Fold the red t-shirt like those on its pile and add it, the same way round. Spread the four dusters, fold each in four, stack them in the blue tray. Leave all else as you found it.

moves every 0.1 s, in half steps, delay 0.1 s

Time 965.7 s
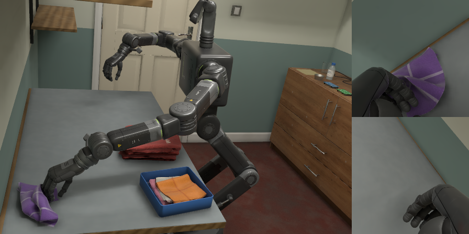C524 R438665722500600500428500430020t515529625i521564625m504564625r487565621l473566609e500621803 L428695502489599495592512537015t516469625i521439626m504439625r487438622l473436610e523634547

L495490497506500485500t499514501m500497500
L490488497502500492500t499509500i500496500m500496500r500496500l500496500
L489486496500500496500t500496499i500496500m500497500r500497500l500497500
L488490493500500496500t501493499m500497500r500497500l500497500
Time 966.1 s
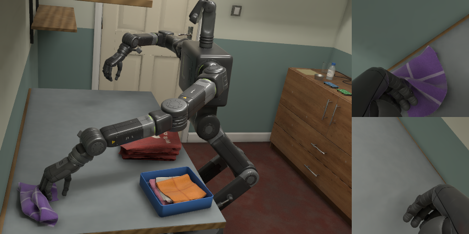C524 R438665722500600500428500430020t515529625i521564625m504564625r487565621l473566609e500621803 L426694501496600498593504538032t514481626i521435626m504435625r487434622l473432610e515633551

L486492492500500496500t501494499i500496500m500496500r500496500l500496500
L490498497503500495500t500498499m500496500r500496500
L495500501t500502499i500496500m500495500r500496500l500496500
Lm500497500
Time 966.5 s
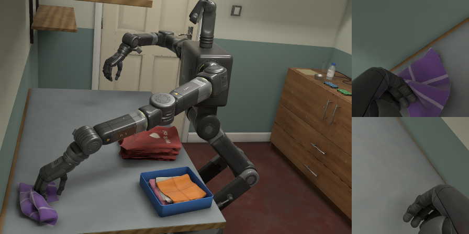C524 R438665722500600500428500430020t515529625i521564625m504564625r487565621l473566609e500621803 L424693500499600500593501538030t515476625i521431626m504431625r487430622l473429610e506632557

hold
hold
hold
L502498501
